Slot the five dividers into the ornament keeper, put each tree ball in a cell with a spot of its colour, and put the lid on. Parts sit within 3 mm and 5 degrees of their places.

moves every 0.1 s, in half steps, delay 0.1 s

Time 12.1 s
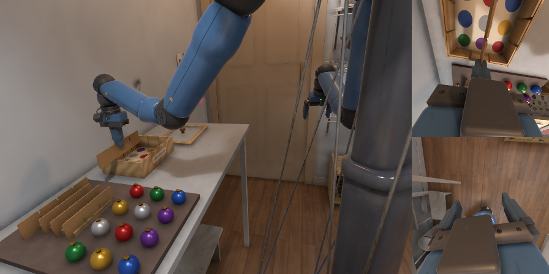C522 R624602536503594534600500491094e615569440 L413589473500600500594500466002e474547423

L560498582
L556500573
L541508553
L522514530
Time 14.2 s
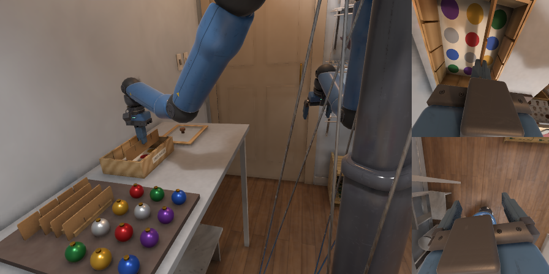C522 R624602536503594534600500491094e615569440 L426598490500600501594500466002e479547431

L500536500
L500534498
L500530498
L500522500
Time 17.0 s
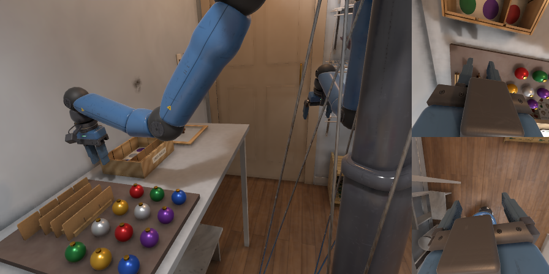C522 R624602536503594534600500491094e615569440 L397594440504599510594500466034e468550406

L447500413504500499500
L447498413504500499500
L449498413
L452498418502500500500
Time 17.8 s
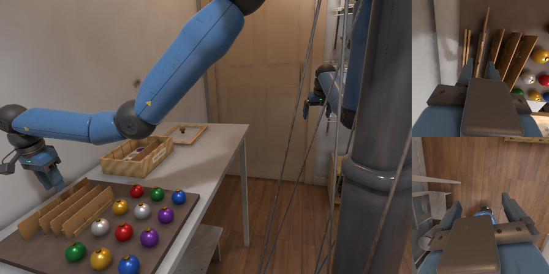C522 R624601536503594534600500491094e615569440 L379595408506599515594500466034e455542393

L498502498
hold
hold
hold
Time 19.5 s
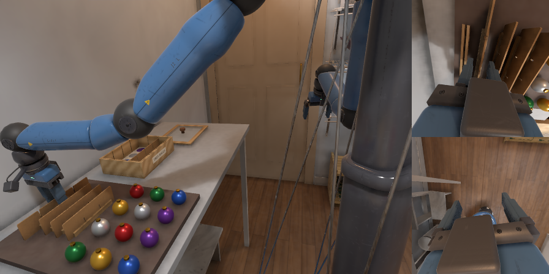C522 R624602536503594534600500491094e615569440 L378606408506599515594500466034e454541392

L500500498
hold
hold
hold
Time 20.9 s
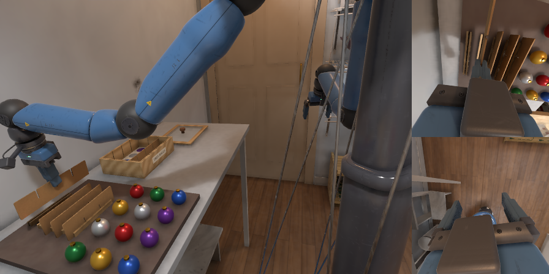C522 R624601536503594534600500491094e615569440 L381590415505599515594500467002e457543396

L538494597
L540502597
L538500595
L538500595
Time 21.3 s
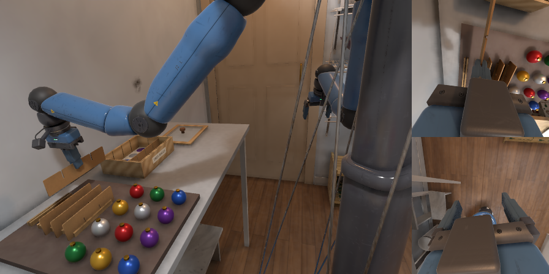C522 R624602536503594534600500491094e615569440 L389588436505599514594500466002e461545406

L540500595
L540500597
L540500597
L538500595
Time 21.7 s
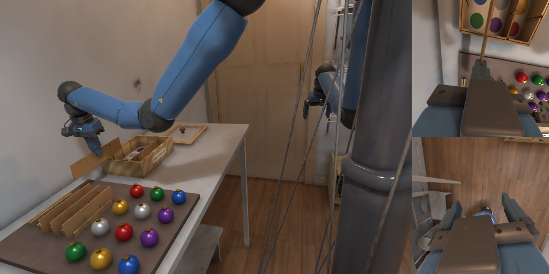C522 R624601536503594534600500491094e615569440 L397588458506599514594500467002e465545415

L538500595
L538500595
L538500595
L537498591
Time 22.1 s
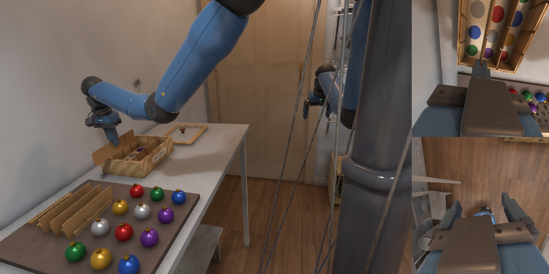C522 R624602536503594534600500491094e615569440 L405589476506599514594499467002e466542423

L534500582
L523506558
L511512532
L504510511
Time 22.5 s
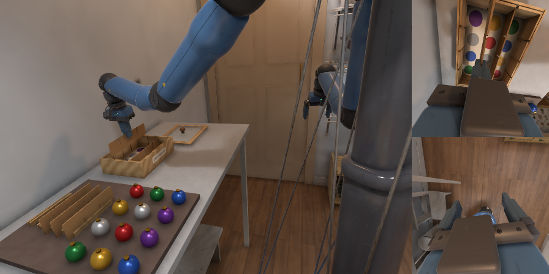C522 R624602536503594534600500491094e615569440 L411589494506599514594500466002e468537432

hold
hold
hold
hold
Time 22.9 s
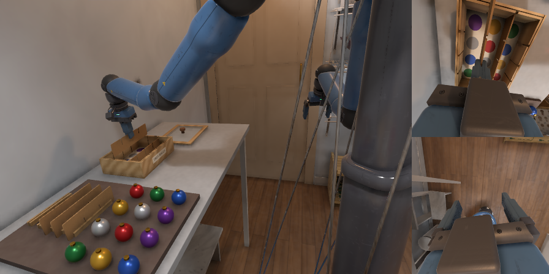C522 R624601536503594534600500491094e615569440 L412591495506599515594500467002e468537433

hold
hold
L500498500
hold
hold
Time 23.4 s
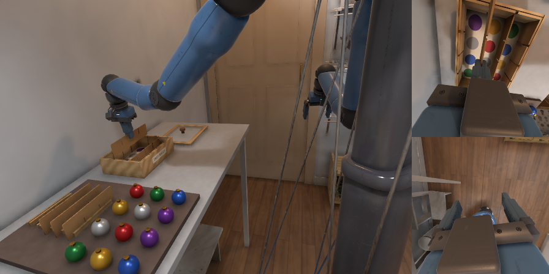C522 R624602536503594534600500491094e615569440 L412591496506599515594500466002e468537433

hold
L500506498500502500500
L500512498
L500514498
L500514498
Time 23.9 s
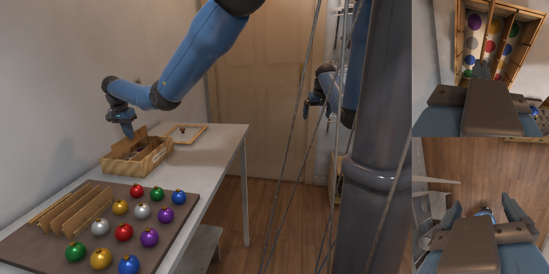C522 R624602536503594534600500491094e615569440 L412593495506599515594500466002e468537433

L500514498
L502512498
L502506500
L500502500
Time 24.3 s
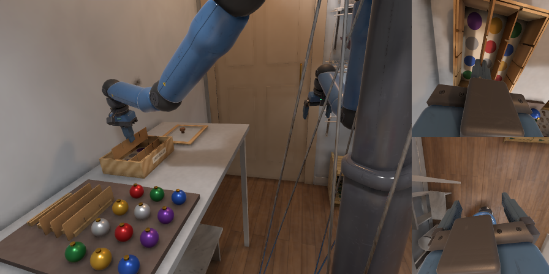C522 R624602536503594534600500491094e615569440 L412595495505599515594500466002e468537433

hold
hold
L500510500
L502524500
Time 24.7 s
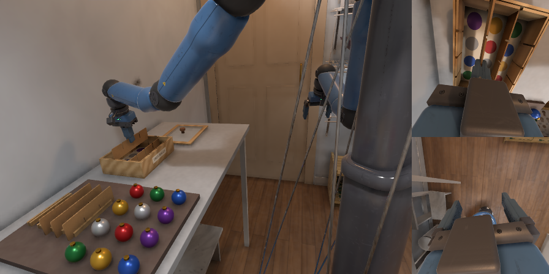C522 R624602536503594534600500491094e615569440 L412597495506599515594500466002e468537433

L502534500
L500538498
L500534498
L500528500
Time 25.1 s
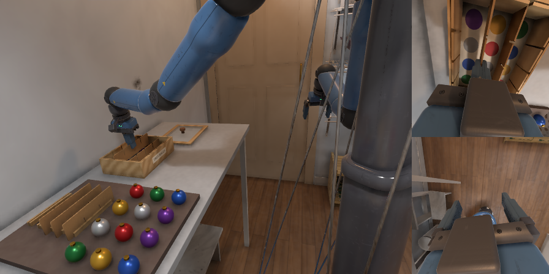C522 R624602536503594534600500491094e615569440 L412604495505599515594500466002e468537433

L502522500
L500514500500500500520
L500506498
L500502498
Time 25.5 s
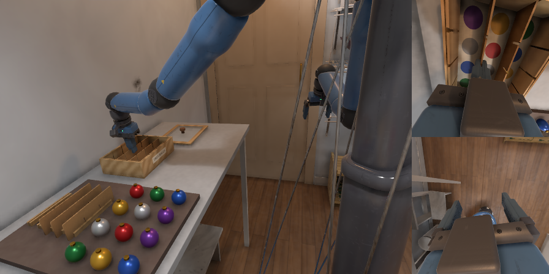C522 R624602536503594534600500491094e615569440 L412608495506599515594500466002e467535434

hold
hold
hold
hold
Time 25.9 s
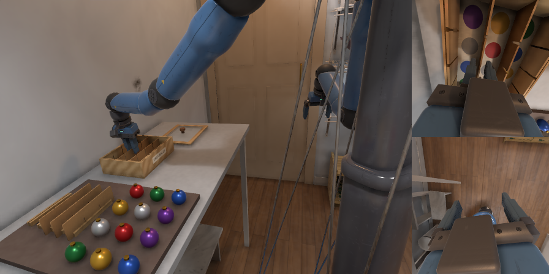C522 R624602536503594534600500491094e615569440 L412608495506599515594500466022e467535434

hold
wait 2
L500482500
L500462498
L498440490
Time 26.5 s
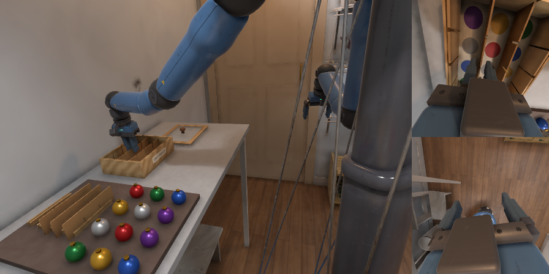C522 R624602536503594534600500491094e615569440 L412604495506599515594500466022e467536433

L492430472500500500512
L485450441498500502500
L477478414496500501500
L474494403494500501500
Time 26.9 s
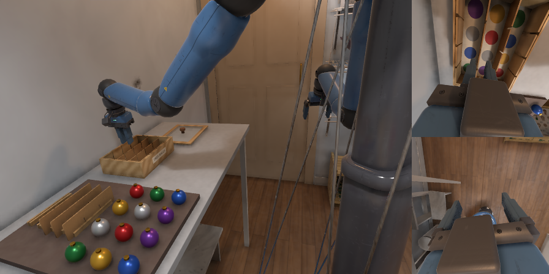C522 R624602536503594534600500491094e615569440 L410594486504599514594500466027e469540429

L473498401
L473502401496500501500
L473502401494500501500
L472500403494500501500
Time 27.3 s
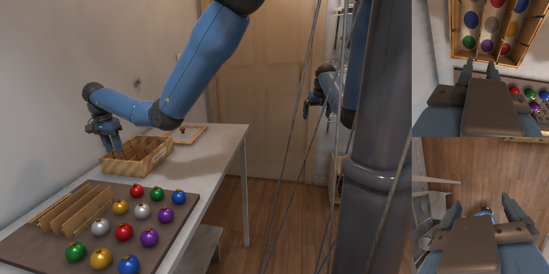C522 R624601536503594534600500491094e615569440 L404594464503599511594500466034e469547418

L472500403494500501500
L475500401494500501500
L475500401496500501500
L472500403495500503500
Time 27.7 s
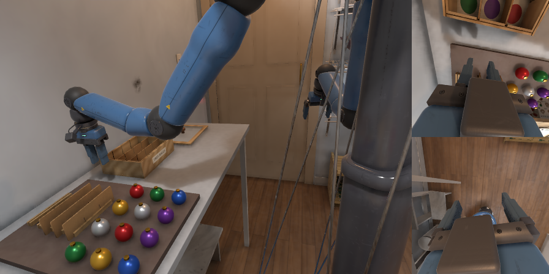C522 R624602536503594534600500491094e615569440 L398594442503600507594500466034e469550409

L472500403493500503500
L472500403494500501500
L472498403496500501500
L473498409496500501500
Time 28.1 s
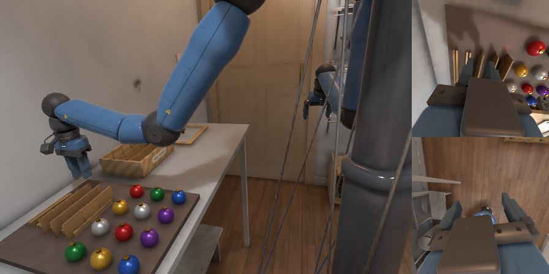C522 R624602536503594534600500491094e615569440 L391594418501600503594500466034e467551398

L478500418496500501500
L485508441496500501500
L491514468
L496510487
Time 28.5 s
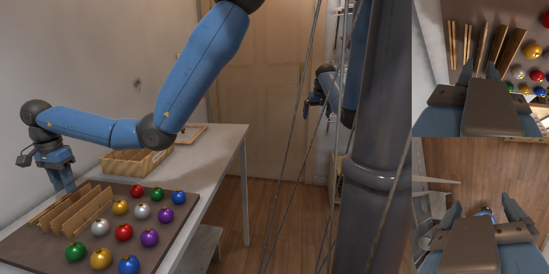C522 R624601536503594534600500491094e615569440 L388595404500600501594500466034e466551394

hold
hold
hold
L500514500
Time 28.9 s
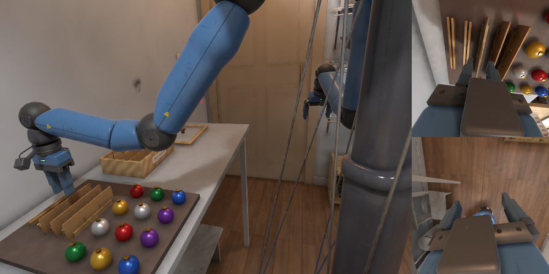C522 R624602536503594534600500491094e615569440 L388596404500600500594500466034e466551393

L500530500500500502500
L500536500
L500536500
L498530500
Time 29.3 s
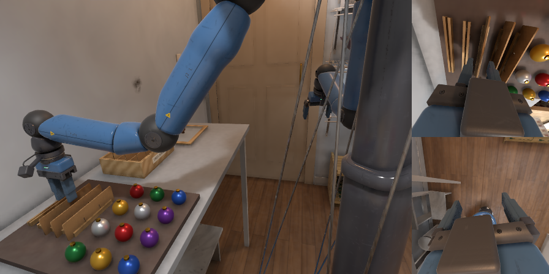C522 R624601536503594534600500491094e615569440 L388603404500600500594500466034e467552393

L500522498
hold
L500502500
L500500500500500500466
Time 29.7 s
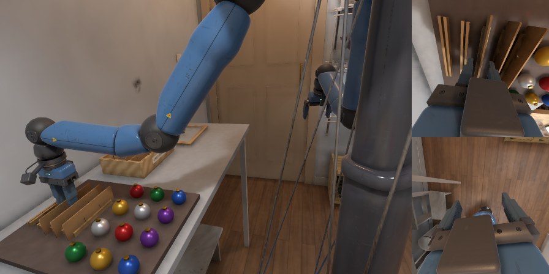C522 R624601536503594534600500491094e615569440 L388606404500600500594500466034e467552393

hold
L500498500
hold
hold
hold
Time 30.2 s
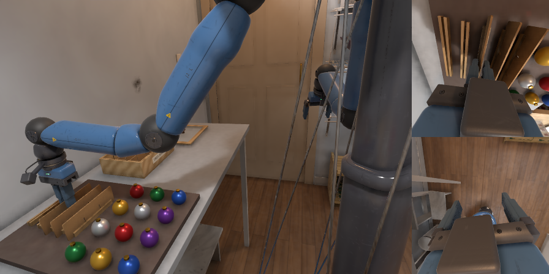C522 R624602536503594534600500491094e615569440 L388606404500600500594500466003e467552393

hold
hold
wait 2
L500482500
L500460500
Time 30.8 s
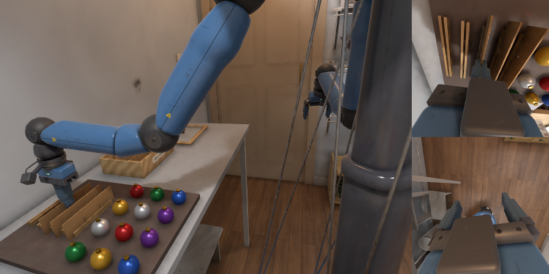C522 R624602536503594534600500491094e615569440 L388604404500600500594500466002e467552393

L500440500
L500428500
L500436500
L502456500
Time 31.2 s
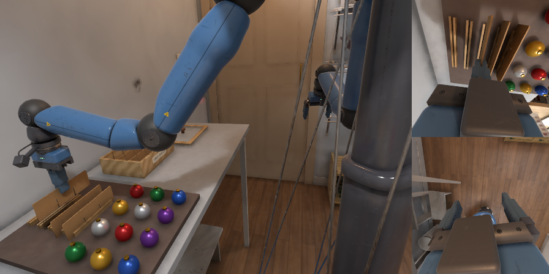C522 R624602536503594534600500491094e615569440 L388591404499600500594501466002e465551394

L500478500
hold
hold
hold
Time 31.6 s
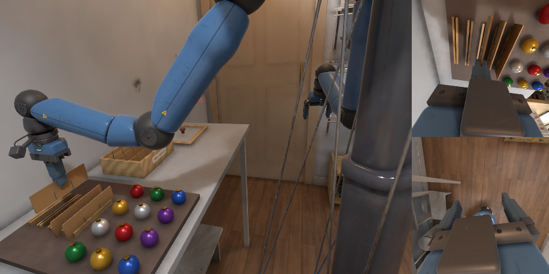C522 R624601536503594534600500491094e615569440 L388588404500600500594500466002e464550394

B500499500
B503493500
B509483500
L504498503 B516472500
B521462499
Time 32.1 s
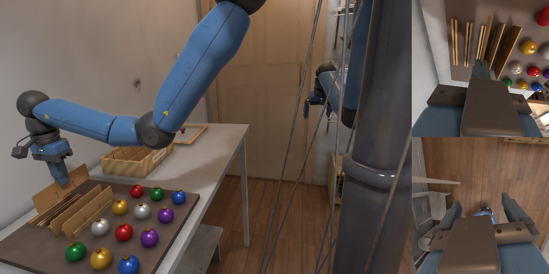C522 R626601538503594535600500491094e617569442 L389588405500600501594500466002e466550397

B525454499
B527448499
L504496503 B529446500
B529446500
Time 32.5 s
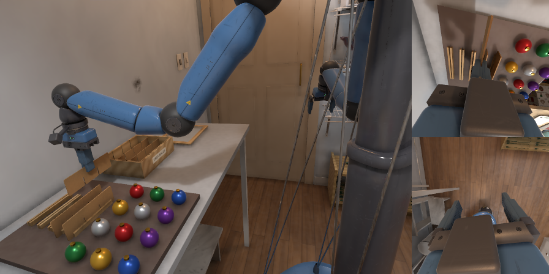C522 R641602560503594534600500491094e634569467 L404588429500600500594500466002e483550421

B527450500
B524455500
B520462500
B516471499
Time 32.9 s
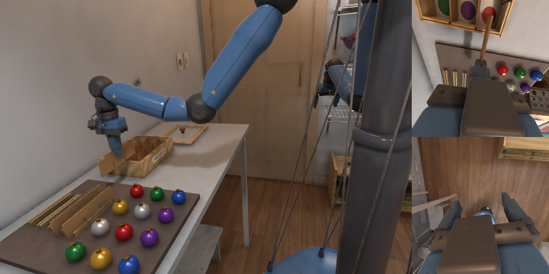C522 R654602579503594534600500491094e644569482 L417588447499600500594500466002e493550436

B510482499
B504493500
hold
hold
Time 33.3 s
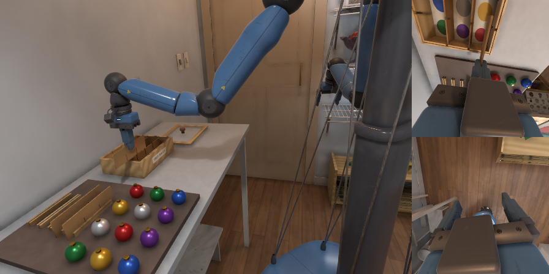C522 R660602588503594534600500491094e650569490 L423587456499600500594501466002e499550445

hold
hold
hold
L503496507500494500500 B500500500
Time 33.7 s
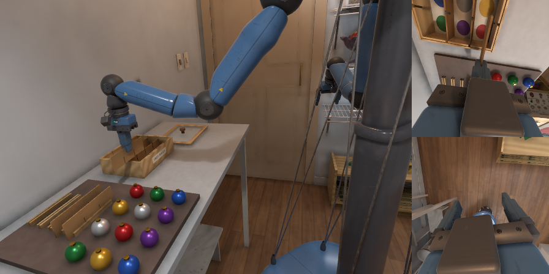C522 R659601586503594534600500491094e650569490 L422588454500600500594500466002e499550445

L499498508500486500500
L495502509500478500500
L492502513500472500500
L493500517500468500500
